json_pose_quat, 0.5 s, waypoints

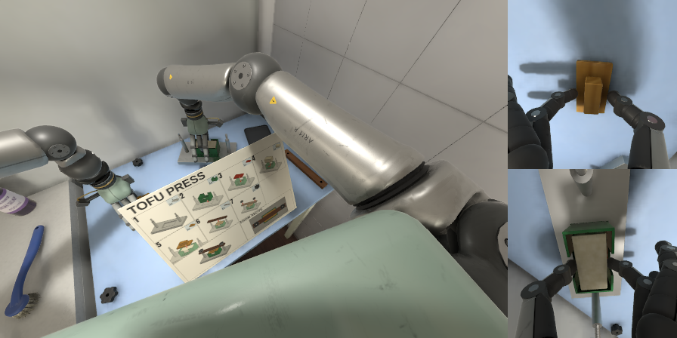R 662 15 72, -2 -1 -100, -94 33 2, 38, tips 0 -30 145, 23 88 139, 0 27 146, -23 89 139. L 502 309 29, 0 0 -100, 96 28 0, 41, tips 0 30 145, 23 -102 129, 0 -28 146, -23 -102 129. Base. Camera 125 -20 608, 54 -18 -82, -32 -95 0
{"right": {"position": [0.662, 0.015, 0.072], "rotation": [0.010, 0.580, -0.815, -0.003], "gripper": 0.038, "thumb": [0.000, -0.030, 0.145], "index": [0.023, 0.088, 0.139], "middle": [0.000, 0.027, 0.146], "ring": [-0.023, 0.089, 0.139]}, "left": {"position": [0.502, 0.309, 0.029], "rotation": [0.001, 0.598, 0.801, -0.001], "gripper": 0.041, "thumb": [0.000, 0.030, 0.145], "index": [0.023, -0.102, 0.129], "middle": [0.000, -0.028, 0.146], "ring": [-0.023, -0.102, 0.129]}, "base": [0.000, 0.000, 0.000]}

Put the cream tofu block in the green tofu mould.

{"right": {"position": [0.662, 0.015, 0.061], "rotation": [0.009, 0.580, -0.815, -0.002], "gripper": 0.023, "thumb": [0.000, -0.026, 0.145], "middle": [0.000, 0.022, 0.146]}, "left": {"position": [0.501, 0.309, 0.029], "gripper": 0.040, "index": [0.023, -0.103, 0.129], "middle": [0.000, -0.027, 0.146]}}
